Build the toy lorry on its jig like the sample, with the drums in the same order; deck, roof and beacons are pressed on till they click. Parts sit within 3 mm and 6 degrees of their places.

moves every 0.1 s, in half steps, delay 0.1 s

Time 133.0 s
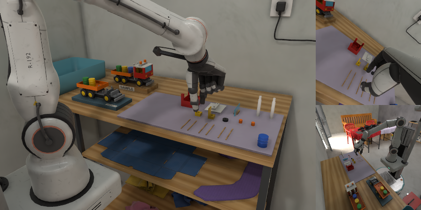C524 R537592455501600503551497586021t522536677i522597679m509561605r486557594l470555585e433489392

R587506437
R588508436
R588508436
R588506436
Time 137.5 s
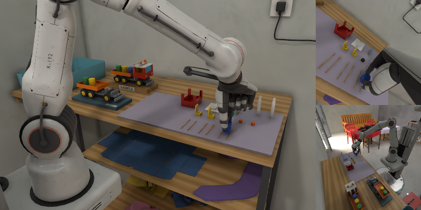C524 R554604445502600503552497586013t521542677i522588678m509564589r486560580l469559572e451492396

R416498569
R418498570
R418498570
R419498568499498502500
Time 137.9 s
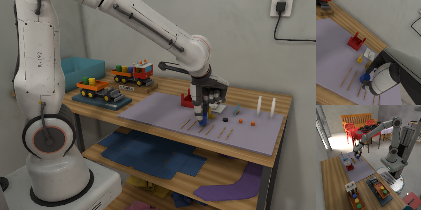C524 R536604461502600503552497586013t521542677i522588678m509564589r486560580l469559572e439490395

R416498569
R416498569501500503500
R416496569
R417494567
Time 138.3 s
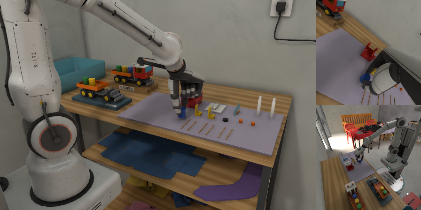C524 R518604476501600501551498586013t521542677i522588678m509564589r486560580l469559572e431489392

R414490568
R415486564
R411480562501500503500
R410476559
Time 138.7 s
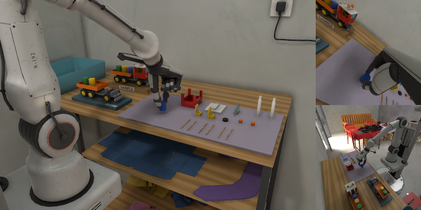C524 R500603490501600501551498586013t521542677i522588678m509564589r486560580l469559572e428489389

R410472559
R412470555
R411468553t502511497r499501499
R411464553500500504500
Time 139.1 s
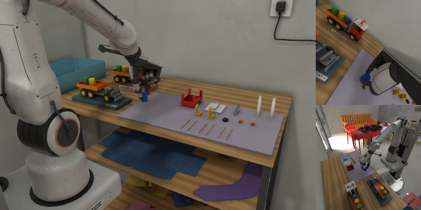C524 R481597503501600501551499586013t521542677i522588678m509564589r486560580l469559572e428489386

R411466553
R412468551
R412468551
R411464553
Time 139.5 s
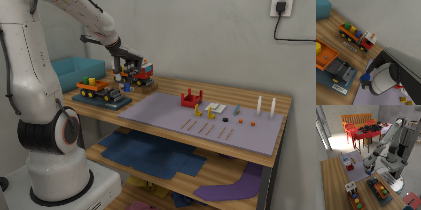C524 R461590514501600500552499586013t522542676i522589678m509564589r485561579l469559572e430489388

R412466551
R411470553
R412478551
R428494543
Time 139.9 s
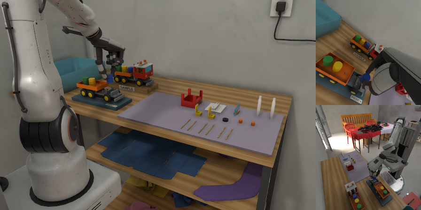C524 R441583526501600500552499586013t522542676i522589678m509564589r485561579l469559572e430489395

R444510534500498504500
R467522519
R487526507
R501518498502500501500
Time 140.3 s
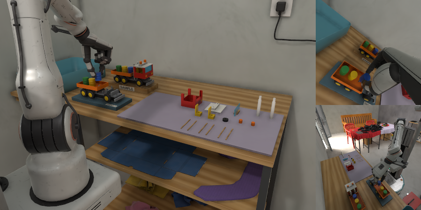C524 R428584534500600499551501586013t522542676i522589678m509564589r485561579l469559572e429490404

R502504496
hold
hold
hold
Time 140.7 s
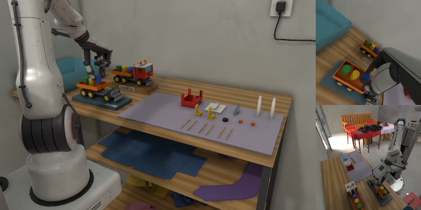C524 R428587534499600500551500586013t522542676i522589678m509564589r485561579l469559572e429490405

hold
R504498497
R505498494t500510498
R505498496
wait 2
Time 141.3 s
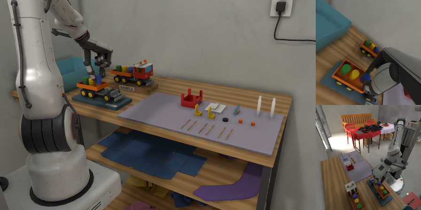C524 R429587533499600500551500586013t522542676i522589678m509564589r485561579l469559572e429490404

hold
R502500496
R502504496501500498500
R502506496
R501508498
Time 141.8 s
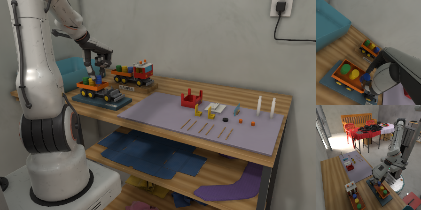C524 R429587533500600500551500586013t522542677i522589678m509564589r485561579l469559572e429490404

R501508498
R502508496
R502506496
R501504498
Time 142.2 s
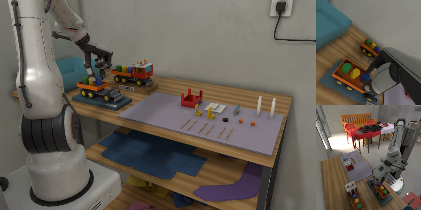C524 R429589533500600500551500586013t522542677i522589678m509564589r485561579l469559572e429490405

R501504498
R501506498
R501506498
R501508498
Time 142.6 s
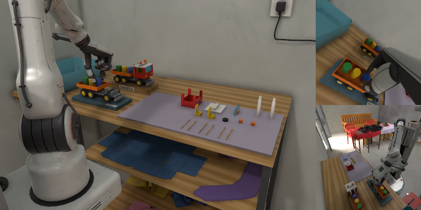C524 R429591533500600500551500586013t522542677i522589678m509564589r485561579l469559572e429490405

R501506498
hold
R502500496
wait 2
Ri501491498
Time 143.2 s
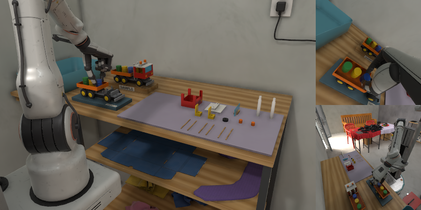C524 R429592533500600500551499586013t522542677i522588678m509564589r485561579l469559572e429490406

R501498498t500504499i501496499
Rt500499500i500501500l500500501
Rl500500501
R500498496t500498500i499502500l501500500
R500496496t500498500l501500500
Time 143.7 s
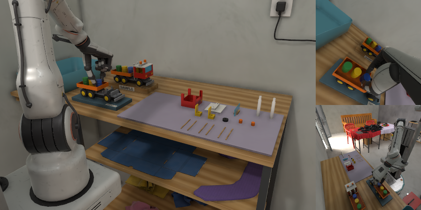C524 R429592533500600500551500586015t522540677i522590678m509564589r485561579l468559573e429490406

R500486496t500496500i500504500
R506474497t500498500m500500503r500499502l500499502
R527472492t500494500i500508500m500497505r500498506l501497504
R552476487t500490500i500511500m500496508r500498505l501498504
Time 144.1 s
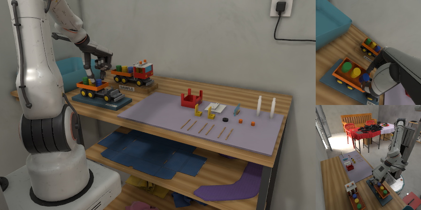C524 R429589533500600500551500586021t521537677i522594678m509564590r485560580l469559573e429490404

R580486481t500485500i500515500m500500507r500498509l501498508
R600496478t500483500i500517500m500500509l501499506
R608502475t500482500i500517500m500501508r500499506l501499505
R608502475t500489500r500500503l501500503
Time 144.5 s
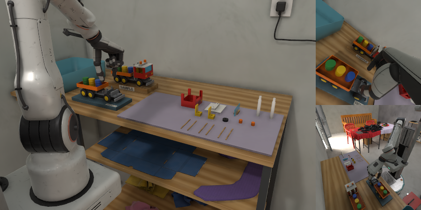C524 R445587529500600500551500586042t521523677i522610678m509562599r486557589l469556581e431489400

R606502474r500500503
R609504474m500500501
R606504474
R609504474
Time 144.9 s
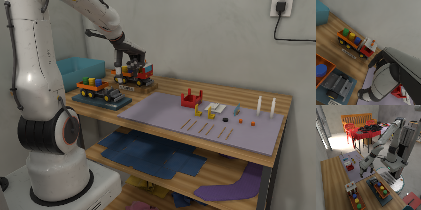C524 R468588525499600500551500586059t521512677i522621678m509562605r486557593l470555584e432489398

R606502474
R608504475
R606504474
R608504475
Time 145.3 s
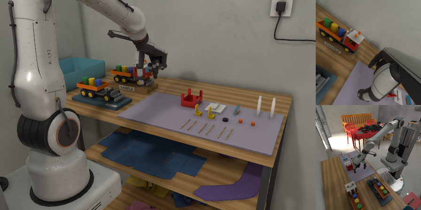C524 R491589519499600501551500586059t521511677i522621678m509562605r486557593l470556584e435490401

R603506475
R603508475
R606514474
R601522476
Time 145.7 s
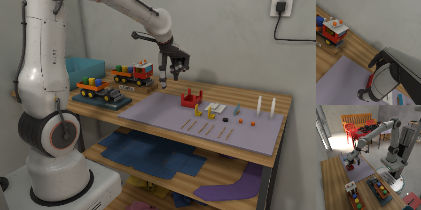C524 R514590514499600501551500586059t521511677i522621678m509562605r486557593l470556584e442491406

R585536479
R567546484500500496500
R537544490
R514536496
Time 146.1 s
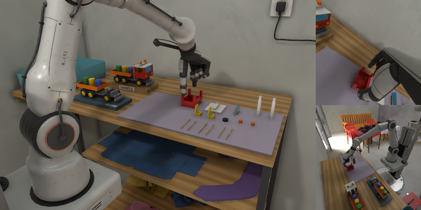C524 R534598510499600500551500586059t521512677i522621678m509562605r486557593l470556584e452494413

R501520498
hold
R496498498
hold
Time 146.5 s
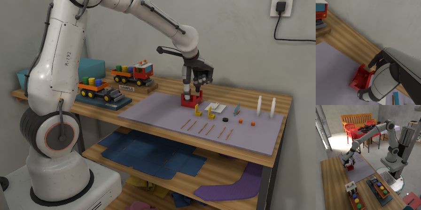C524 R536603510500600501551499586059t521512677i522621678m509562605r486557593l470556584e455495414

hold
hold
R497498501
R496498500
hold
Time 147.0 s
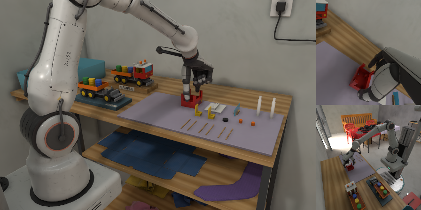C524 R536603510500600501551499586059t521512677i522621678m509562605r486557593l470556584e454495414

hold
hold
R499510497
R499524497499502502500
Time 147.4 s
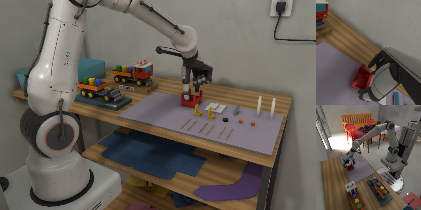C524 R535603510501600501551499586059t521512677i522621678m509562605r486557593l470556584e454495414

R499530497
R501522498t500503500i500498500
R501512498t500505500i500496500
R498506499
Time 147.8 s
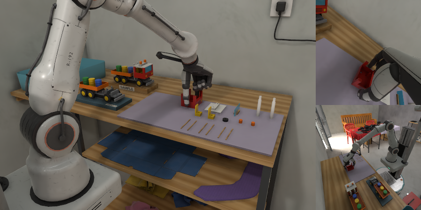C524 R535609510500600500552500586057t521513677i522620678m509562605r486557593l470556584e456496416

Rt500504500i500496500
Rt500504500i500496500
Rt500504500i500496500
Rt500501500i500498500
Rt500508499i500492499m500500497r500500498l501500498
Rt501515499i501485499m500499495r500500496l501501496
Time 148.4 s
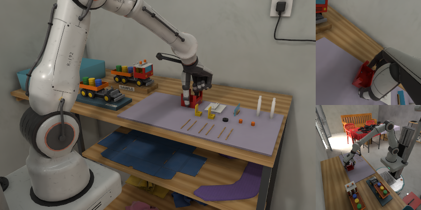C524 R535610510500600500552500586050t521517677i521616678m509562605r486557593l470556584e456496416

R499496497t501517498i501483498r500500496
R499488497t501519498i502481498m500500495r500500496l501501496
R494480499t501519498m500500495r500501496l501501497
R476482503r500501496l501501497
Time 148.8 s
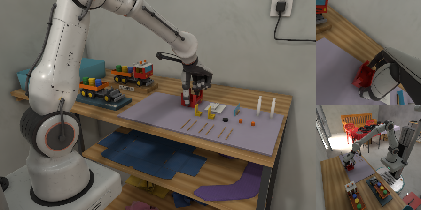C524 R535608510500600500552500586048t522519677i521614678m509561599r486557588l470557579e456496416

R452488504m500500496r500501496l500501497
R428488507m500500496r500501496l500501497
R412484512
R402480514m500501496r500501496l500501497
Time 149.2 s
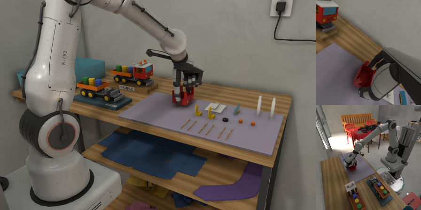C524 R523606511500600500552500586048t521519677i522614678m509561593r486558583l470558575e450494413

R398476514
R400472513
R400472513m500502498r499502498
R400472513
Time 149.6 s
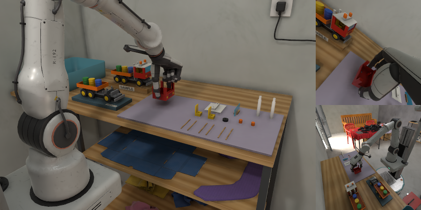C524 R502601515501600500552499586048t521519677i522614678m509562590r486559580l469559573e440491406

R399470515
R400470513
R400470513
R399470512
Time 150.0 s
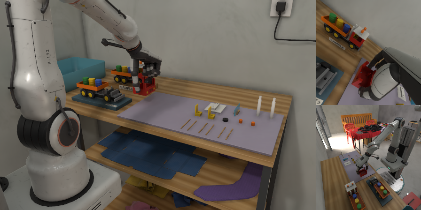C524 R480594518501600500552499586037t522526676i522606677m509564589r485561580l469559573e433489398

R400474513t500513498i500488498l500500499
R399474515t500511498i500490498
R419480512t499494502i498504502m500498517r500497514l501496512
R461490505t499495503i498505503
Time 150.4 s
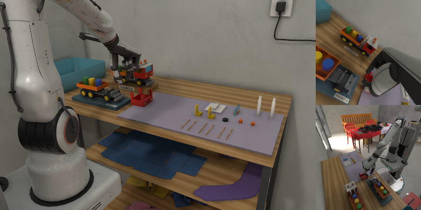C524 R459589521501600500552499586010t523545673i523588675m509564589r485561579l468559572e431489393

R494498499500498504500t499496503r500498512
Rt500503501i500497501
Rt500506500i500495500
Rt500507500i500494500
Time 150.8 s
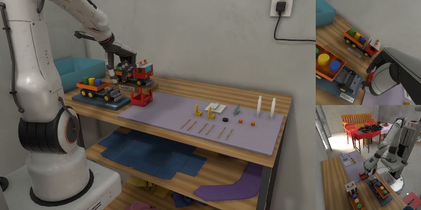C524 R456588521500600500551500586017t522539677i522594678m509562605r486557594l469555584e430489393

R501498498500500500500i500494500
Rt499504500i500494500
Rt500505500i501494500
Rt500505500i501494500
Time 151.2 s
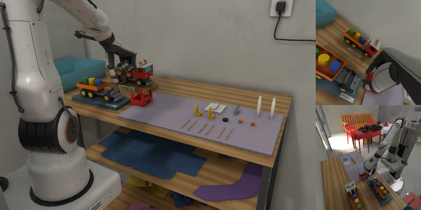C524 R456588521500600500551500586007t521546677i522587678m509562606r486557594l469555584e431489393

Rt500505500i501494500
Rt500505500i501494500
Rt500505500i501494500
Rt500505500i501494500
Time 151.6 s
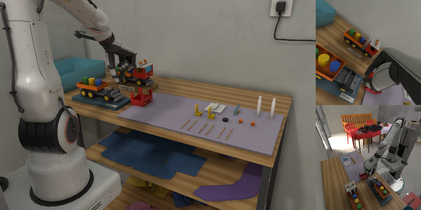C524 R456588521500600500551500586000t522552677i523580679m509562606r486557594l469555584e431489393

R504498497t500496500i499505500
R511492497t500489499i498512499
R523490494t500484499i498518499
R545500492500498500500t500482500i499519500
